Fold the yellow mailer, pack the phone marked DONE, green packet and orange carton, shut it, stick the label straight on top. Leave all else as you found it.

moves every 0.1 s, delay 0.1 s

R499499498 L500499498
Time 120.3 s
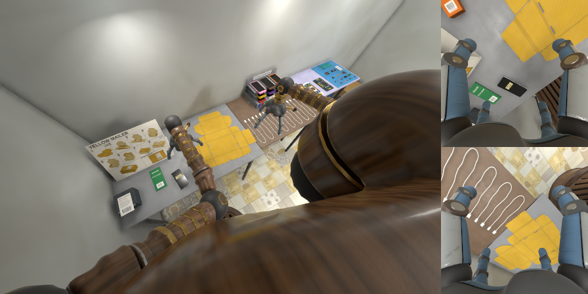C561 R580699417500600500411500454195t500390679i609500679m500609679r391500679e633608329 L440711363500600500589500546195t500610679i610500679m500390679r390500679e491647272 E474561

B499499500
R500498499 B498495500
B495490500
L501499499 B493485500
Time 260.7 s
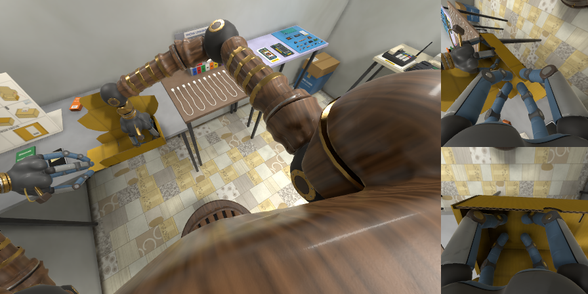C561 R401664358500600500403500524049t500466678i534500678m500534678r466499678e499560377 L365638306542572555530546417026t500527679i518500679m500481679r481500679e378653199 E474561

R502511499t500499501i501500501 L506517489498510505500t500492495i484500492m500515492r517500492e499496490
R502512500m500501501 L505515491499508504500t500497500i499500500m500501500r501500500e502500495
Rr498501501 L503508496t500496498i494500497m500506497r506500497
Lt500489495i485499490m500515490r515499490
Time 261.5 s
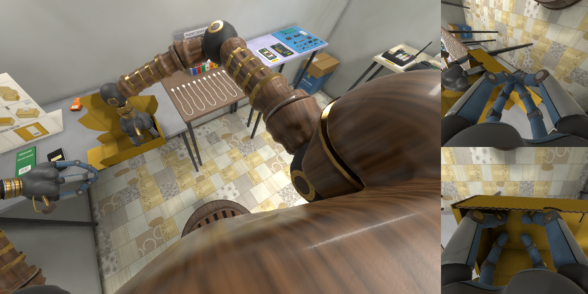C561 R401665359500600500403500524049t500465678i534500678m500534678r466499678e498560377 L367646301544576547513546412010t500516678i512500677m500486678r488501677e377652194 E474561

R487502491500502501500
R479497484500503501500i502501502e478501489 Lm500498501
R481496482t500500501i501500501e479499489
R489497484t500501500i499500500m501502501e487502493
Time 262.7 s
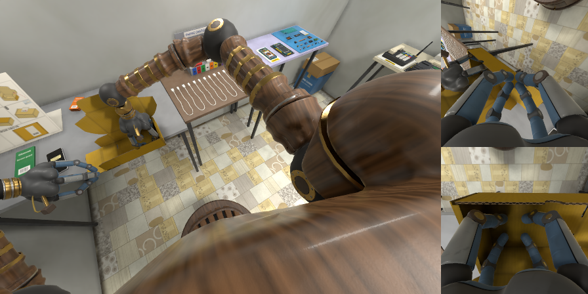C561 R401664358500600500403500524050t500466679i535500679m500535679r465501679e498559377 L368646301544576547514546412012t500516679i516500679m500484679r484500679e378652193 E474561

R503511500500499500500
R504513500t500499500r500499500 L501500501
hold
hold
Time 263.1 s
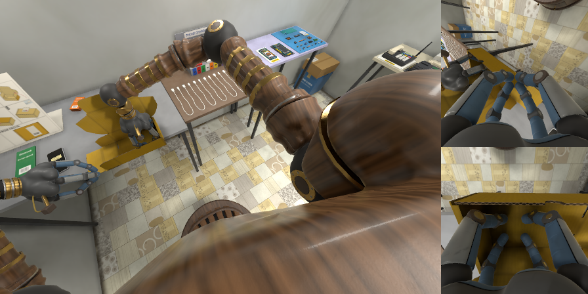C561 R401665359500600500403500524050t500466679i534500678m500535679r465500679e498560377 L367646301544576547514546412012t500516679i516500679m500484679r484500679e378652194 E474561

Rt500499500
hold
L502502502501500499500
Rt500499501i501500501 L504511508504500496500
Rt500498501 L505518514507501493500
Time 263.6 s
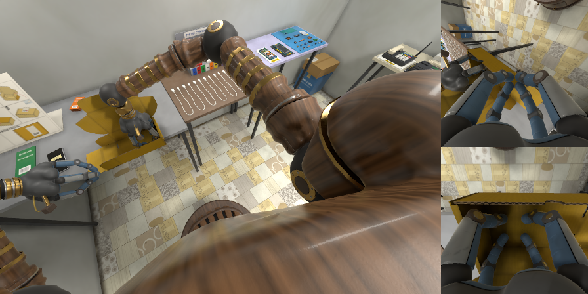C561 R401664359500600500403500524050t500466678i535500678m500535678r465500678e498560377 L368647302545576547514547413012t500516679i516500679m500484679r484500679e378653194 E474561

Rt500502499i496500499m500496499r504500499 L506519516507501493500
Rt500505498i491500497m500491497r509500497 L503516516505501495500
Ri492500497 L496509519
L490503521498501502500
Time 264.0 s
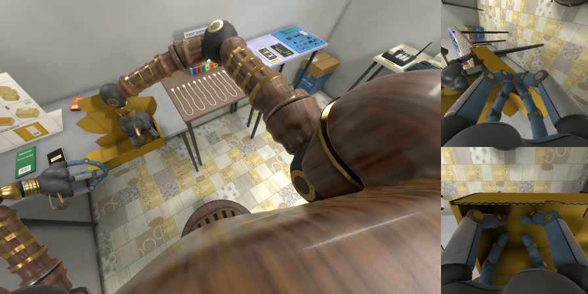C561 R401665359500600500403500524046t500467677i532500677m500533677r468500677e498560377 L369654309553566553517553417012t500516679i516500679m500484679r484500679e386659199 E474561

Ri499500500m500499500r501500500 L488500521494502506500
Rt500499501i502500501m500502501r498500501 L490499523493503508500e461475513
Rt500498502i503500502m500503502r496500502 L494499525493504509500e464475516
Rt500497502i504500502m500504502 L499499525494504508500m498498501e469477521
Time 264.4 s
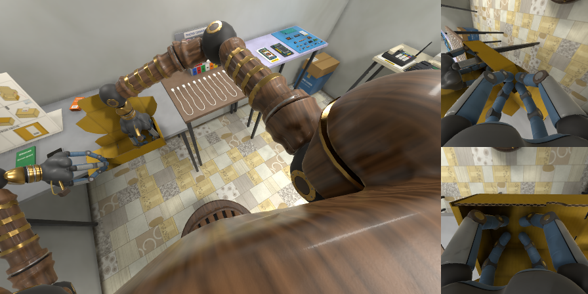C561 R402665358502600500403502524037t500470676i527500676m500527675r473500676e497560377 L364655318550573546511548413010t500516679i516500679m501486678r484500679e373651204 E474561

Ri505500502m500505502r495499502 L504498526496505506500
Rt500496502 L508499525497507505500
Ri506500502m500506503r494499502 L513499522499510503500m500497502
L517500519500512501500i500499500m501499501
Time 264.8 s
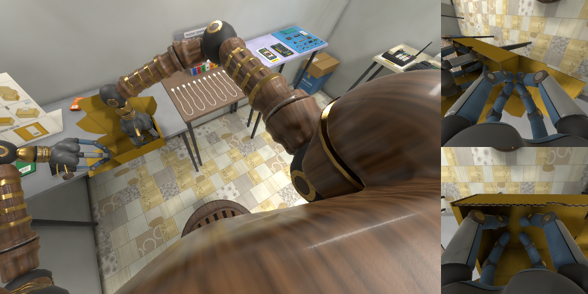C561 R402665358502600500403502524037t500470676i528500676m500527675r472500676e497560377 L365656329547581536498541409011t500516679i515501679m499485679r484500679e361642214 E474561

L521500516501514500500i501498500m501500500
Rt500496502 L524499511501514500500e491489519
L525499506500513500500e487485511
L522499501500510500500e488486505
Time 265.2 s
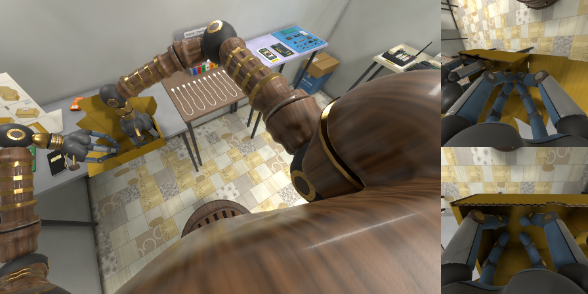C561 R402665358502600500403502524038t500470676i529500676m500528676r471500676e497560377 L373656335553581525479541411012t500516679i514500678m500484679r484500679e356637223 E474561

L512500499i503499501e494493501
hold
L501499500i503500502
hold
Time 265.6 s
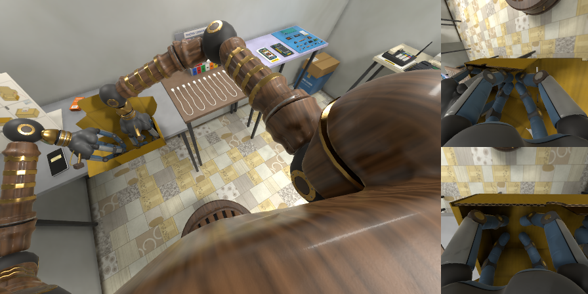C561 R402665358502600500403502524038t500470676i529500676m500528676r471500676e497560377 L379656336555581520471541414012t500516679i516499678m500484679r484500679e353633224 E474561

L497492502i501501501
L486476508i501502501
L475466508501497499500i500502500
L467472500501493498500i499501500
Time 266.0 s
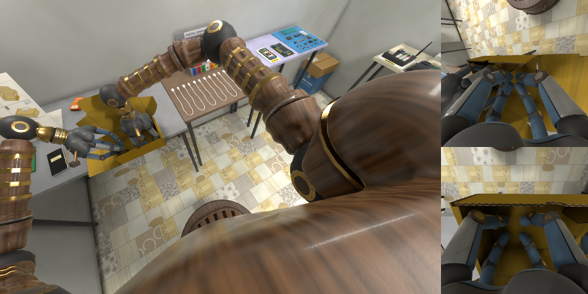C561 R402665358502600500403502524038t500470676i529500676m500528676r471500676e497560377 L376651337555581521471541414012t500516679i517499680m500484679r484500679e350630226 E474561

L461484492502489496500i498500499e495494485
L457494490503487495500e500501479
L456502493502489495500e501502486
L458509503501494496500e497495502
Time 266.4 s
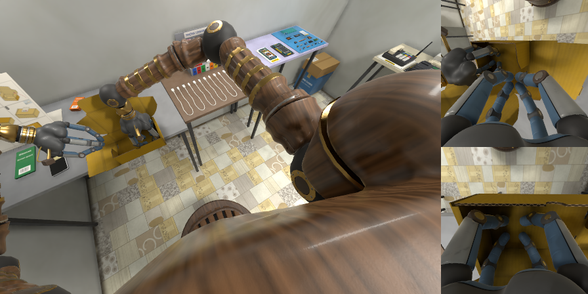C561 R402665358502600500403502524038t500470676i529500676m500528676r471500676e497560377 L359643335555577531487545412012t500516679i516500679m500484679r484500679e348627221 E474561

L460514514500500497500e491486518
L462518523499505499500e487478534
L465520529499507499500e489475545
L474520534501506497500e494477549
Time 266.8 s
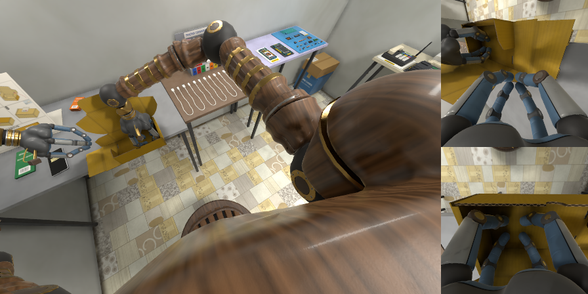C561 R402665358502600500403502524038t500470676i529500676m500528676r471500676e498560377 L340648340559574532491546412012t500516679i516500679m500484679r484500679e345621228 E474561

L484518534503504495500
L498512525506501491500
L511507516508500488500
Ri504500502 L517504509509500486500
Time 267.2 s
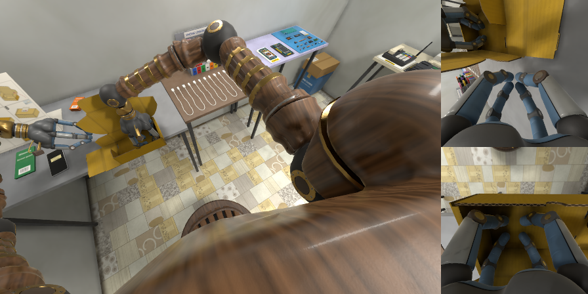C561 R402665358502600500403502524038t500470676i529500676m500528676r471500676e498560376 L332655353569565531490551415012t500516679i516500679m500484679r484500679e344615246 E474561

Rr496500502 L519503505509499485500
L519502499508499488500
L517500492505498493500
L514499485500493499500
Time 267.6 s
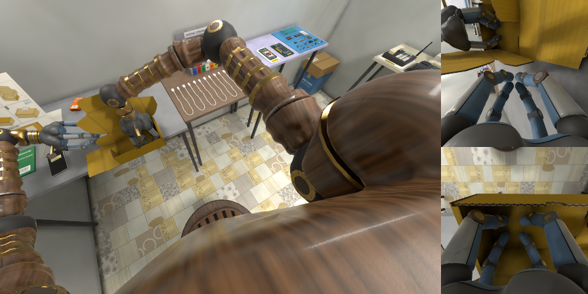C561 R402665358502600500403502524038t500470676i529500676m500528676r471500676e498560377 L340656356580545539502563422012t500516679i516500679m500484679r484500679e350623247 E474561

L511498482497489504500e509524458
L510496482495486507500
L510496483494485508500
L511497486494485507500
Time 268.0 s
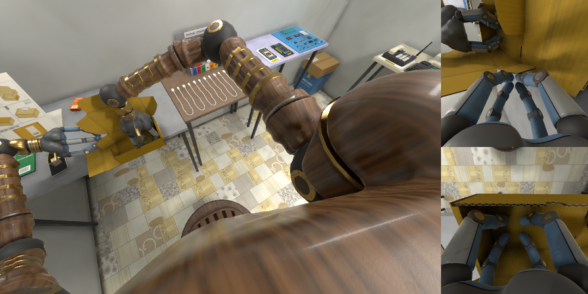C561 R402665358502600500403502524038t500470676i529500676m500528676r471500676e498560377 L345656349571550549512561421012t500516679i514499679m500484679r484500679e355635230 E474561

L511498490494484506500i502502501
L511498493493484506500
L511498494493485506500i503502501
L511498495493485506500e509508486
